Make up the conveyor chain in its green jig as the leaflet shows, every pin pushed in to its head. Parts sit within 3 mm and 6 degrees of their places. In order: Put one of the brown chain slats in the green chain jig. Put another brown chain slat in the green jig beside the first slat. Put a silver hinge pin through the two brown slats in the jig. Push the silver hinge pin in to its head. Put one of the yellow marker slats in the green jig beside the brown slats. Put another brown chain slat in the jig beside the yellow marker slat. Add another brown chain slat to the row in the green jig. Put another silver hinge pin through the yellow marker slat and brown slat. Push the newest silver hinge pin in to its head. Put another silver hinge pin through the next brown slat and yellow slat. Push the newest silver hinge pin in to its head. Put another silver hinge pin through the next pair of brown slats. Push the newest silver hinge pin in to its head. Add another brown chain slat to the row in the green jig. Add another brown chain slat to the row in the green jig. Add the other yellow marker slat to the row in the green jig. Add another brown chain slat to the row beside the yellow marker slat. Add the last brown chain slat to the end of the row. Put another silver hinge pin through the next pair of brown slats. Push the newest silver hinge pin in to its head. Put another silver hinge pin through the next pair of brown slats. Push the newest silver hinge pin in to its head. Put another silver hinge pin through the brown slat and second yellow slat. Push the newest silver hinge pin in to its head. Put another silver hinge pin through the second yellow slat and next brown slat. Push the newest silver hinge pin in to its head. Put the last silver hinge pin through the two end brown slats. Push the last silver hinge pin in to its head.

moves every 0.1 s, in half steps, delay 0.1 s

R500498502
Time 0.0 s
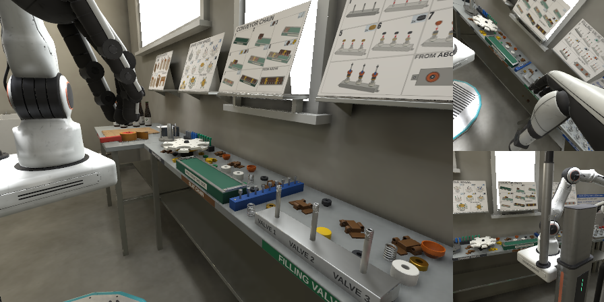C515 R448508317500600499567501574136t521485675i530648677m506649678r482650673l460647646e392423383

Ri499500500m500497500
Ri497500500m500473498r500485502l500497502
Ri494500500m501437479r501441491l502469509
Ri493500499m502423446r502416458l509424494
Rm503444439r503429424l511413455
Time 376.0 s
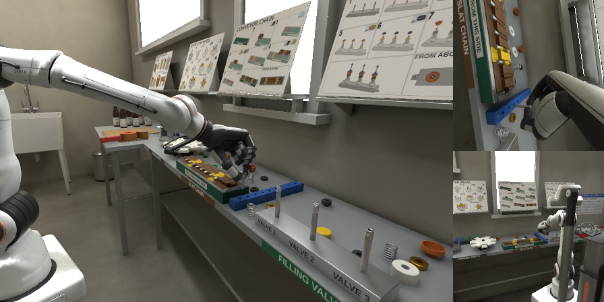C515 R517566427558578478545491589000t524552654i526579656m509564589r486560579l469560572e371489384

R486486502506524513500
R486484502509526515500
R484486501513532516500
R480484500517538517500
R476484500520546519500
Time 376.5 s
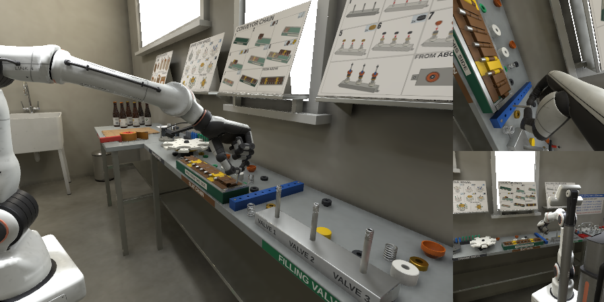C515 R512563428542587473566491575000t524552654i526579656m509564589r486560579l469560572e370489384

R472486501524552520500
R467490500530556521500
R465492498534558518500
R465496498533558514500
R465500498534558510500
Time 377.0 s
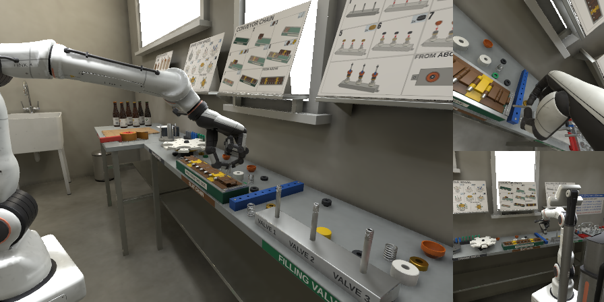C515 R503561428514598485594491533000t524552654i526579656m509564589r486560579l469560572e369489384

R465504498536556508500
R463506498537556504500
R464510500536554500500
R465512500534550496500
R468514502531548492500
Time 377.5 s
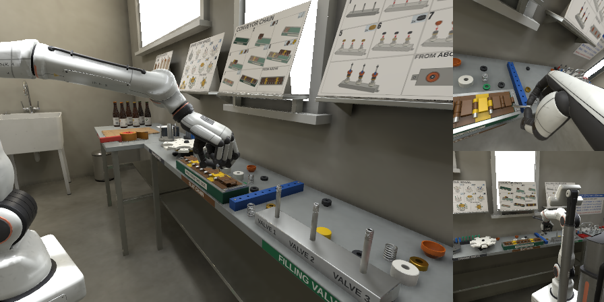C515 R494562430509599514598494479000t524552654i526579656m509564589r486560579l469560572e360489380

R470516503527546491500
R474518503525542490500
R476520504524538488500
R477520508524536488500
R481522509522536486500
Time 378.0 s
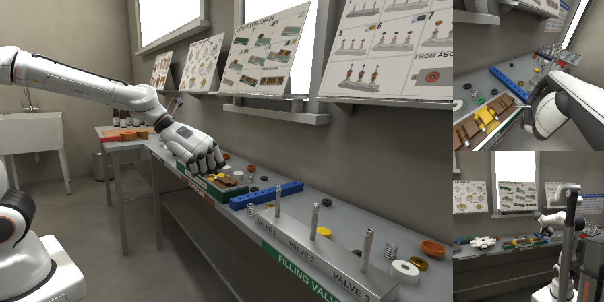C515 R487566431529590533580496440000t524552654i526579656m509564589r486560579l469560572e352490375

R484528511520536484500
R486534513517536483500
R490536514517534483500
R497540517515530483500
R503538518512524486500
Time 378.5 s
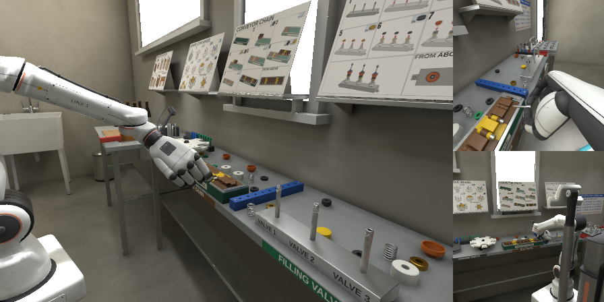C515 R484573435553577535556499417000t524552654i526579656m509564589r486560579l469560572e355489374

R509530517506514491500
R510520510503506495500
R505510505
hold
R500498498
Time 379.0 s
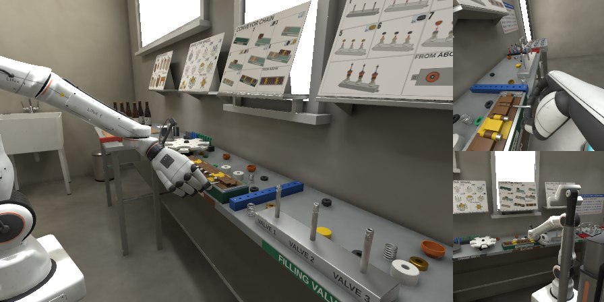C515 R486580438563571532545500411000t524552654i526579656m509564589r486560579l469560572e364488381

hold
hold
R504500501
R509500503
R509500503
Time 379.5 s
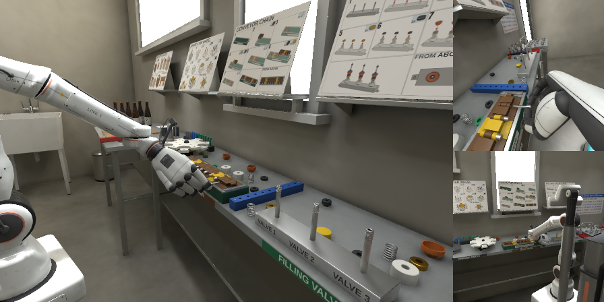C515 R486580438563571532546500411000t524552654i526579656m509564589r486560579l469560572e364488381

R507500503
R505498503500502498500
R505498503
hold
R504500501
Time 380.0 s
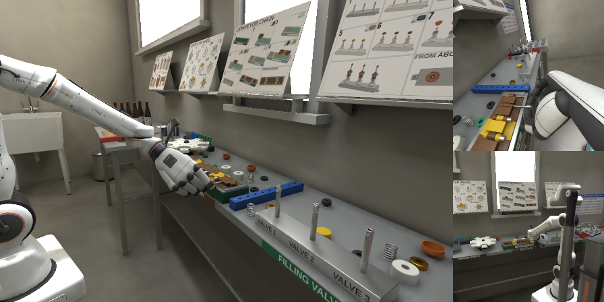C515 R488580439564570532545499411000t524552654i526579656m509564589r486560579l469560572e365488383

R504498501
R504498501
R504498501500500502500
R505500503
R505498503
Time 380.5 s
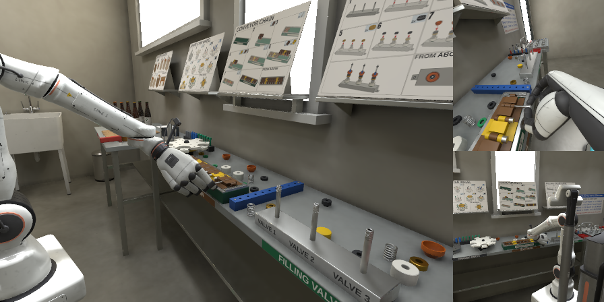C515 R489580440563571531545500411000t524552654i526579656m509564589r486560579l469560572e366489384

R505498503498498500500
R505498503
R504500501500500502500
hold
R500498500
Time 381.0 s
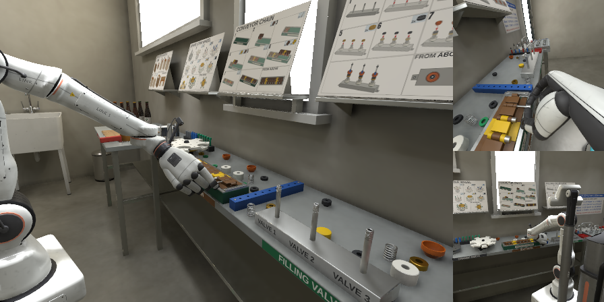C515 R491580441562572531545500411000t524552654i526579656m509564589r486560579l469560572e367489385

hold
hold
R502498500t501506497i501495498r500501500
Rt500502499i500498499
Rt500499500i500501500r500499500
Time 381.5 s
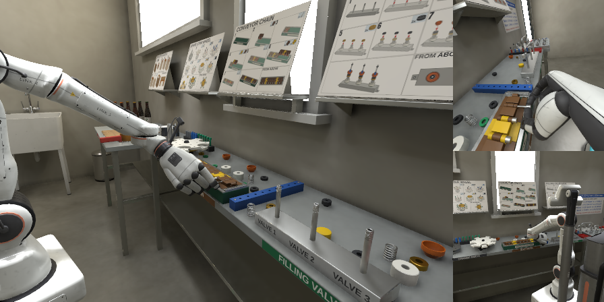C515 R491580441562572531545500411000t524552654i526579656m509564589r486560580l469560572e367489385

Rt500498500r500499500
Rt500498500i500502499
R498500498t500497500i500502499
R493500495t500494501i499507500m500499503r500500502l500499502
R486500492m500499508r500497504
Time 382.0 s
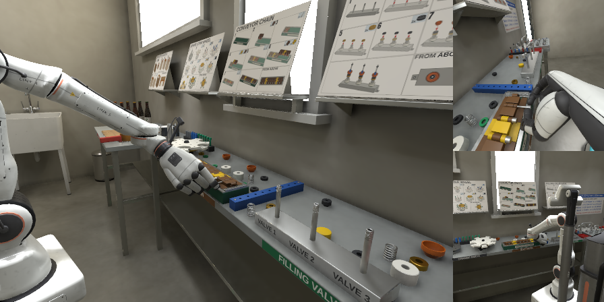C515 R491580441562572532545500411003t524549654i526583656m509564589r486559580l469559572e367489385

R477498486t500497501m500497510r500498508l501497507
R473498483m500498510l501499504
R481498487m500500508r500500504l501498507
Rr500500503l501499506
Rm500501503r500500503
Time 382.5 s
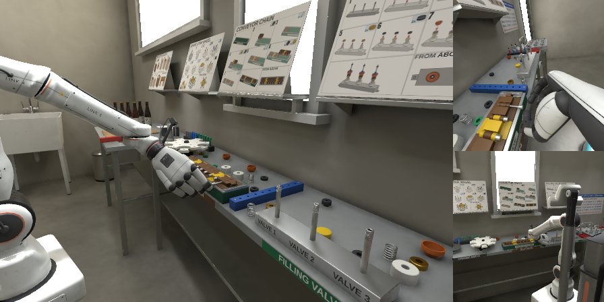C515 R486580438562571532545500411009t524545655i525588656m509561603r486557588l469556580e363488381

Rm500500502r500500503
R500498498498500502500r500500503l500500501
R506498491494496511500r500500503l500500501
R513498483489490520500
R517498483488488523500
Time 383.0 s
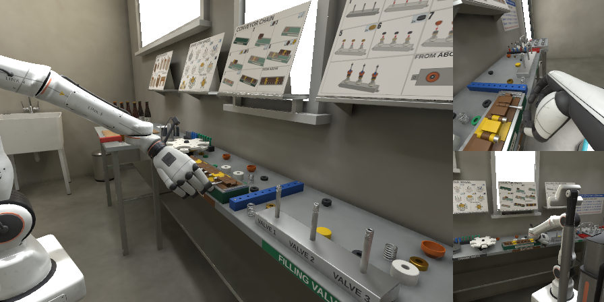C515 R487580437558576530547500412009t524545655i525588656m509561605r486557593l470556584e363488381

R516496487489488520500
R515498495492494514500
R517498503497498505500
R516500509
R514498510
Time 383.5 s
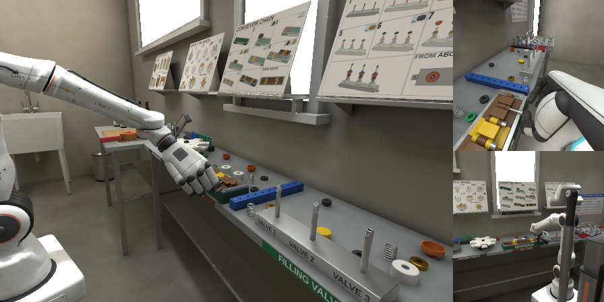C515 R491580435545584529553500415009t524545655i525589656m509561605r486557594l470556585e365488383

R516494509
R516496509
R516498509
R516498509
R513498506
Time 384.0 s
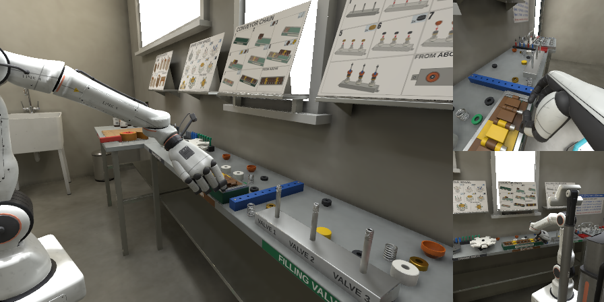C515 R495580438546584528553500415008t524545655i525588656m509561605r486557594l470556585e369489386

R509498503
Rt502500500
hold
Rt504501500
hold
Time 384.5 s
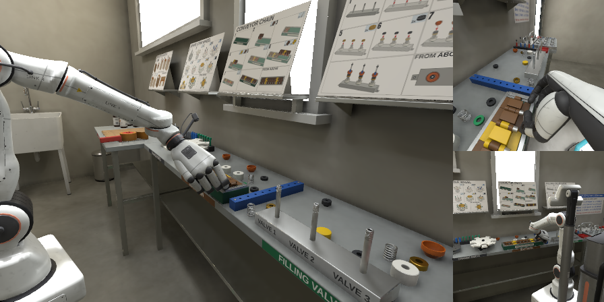C515 R496579438546584529553500415008t522545654i525588656m509561605r486557594l470556585e370489387

Rt504501500
R491498494t504500501
R482494489t505500501
R484494491t502500500
R493498495t499500500
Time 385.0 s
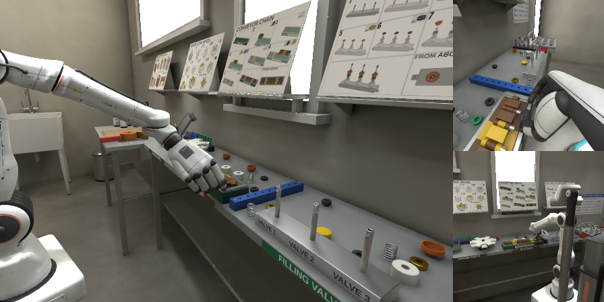C515 R494579437546584529553500415008t527545655i525588656m509561605r486557594l470556585e368489385

Rt498500500
Rt498500500
R500496498t499496500i500503500
R492484489500498500500t499491500i499508500
R484470480498492502500t498487500i498512500
R486456468495480507500
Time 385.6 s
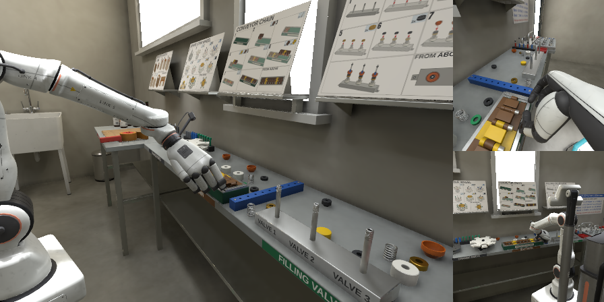C515 R493578436546584529553500415013t525542655i525591656m509561605r486557594l470556585e366489384

R495448458494470509500
R504450457492466510500
R511456461492464510500
R516462467492464510500
R517464469489466508500
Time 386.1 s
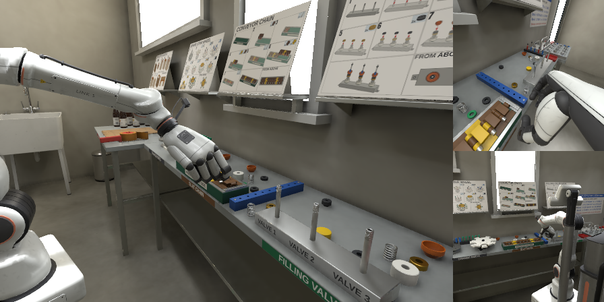C515 R492566427531589534574500432027t523532655i523601656m509561605r486557594l470556585e355489377

R515468471489468506500
R515470473489468506500
R515472473491468504500
R516474475491470504500
R513478479492478501500
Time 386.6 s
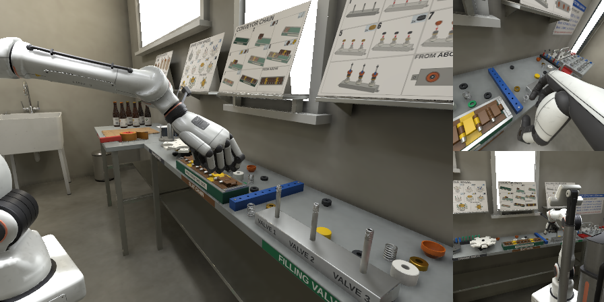C515 R496558419514594532591500458027t523532655i523601656m509561605r486557594l470556585e355489379

R508486488496484501500
R503494493498492500500
hold
hold
hold
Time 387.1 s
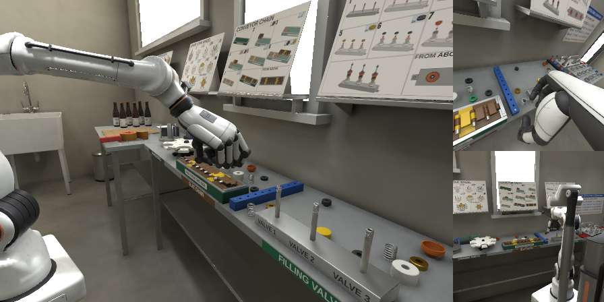C515 R497555415509595529595500470028t523532655i523601656m509561605r486557594l470556585e357489381

hold
hold
R498500500
hold
hold
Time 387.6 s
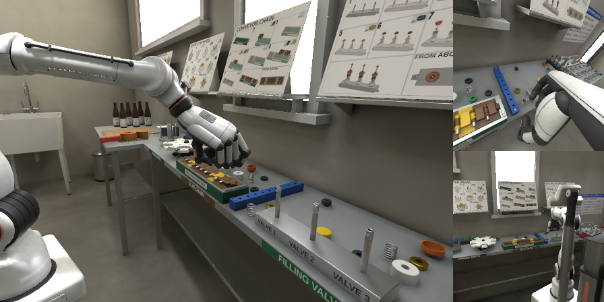C515 R497555415509595529595500470028t523532655i523601656m509561605r486557594l470556585e357489381

hold
hold
hold
hold
hold
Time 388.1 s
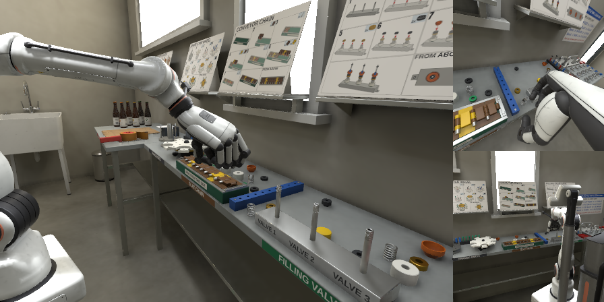C515 R497555415509595529595500470028t523532655i523601656m509561605r486557594l470556585e357489381

done
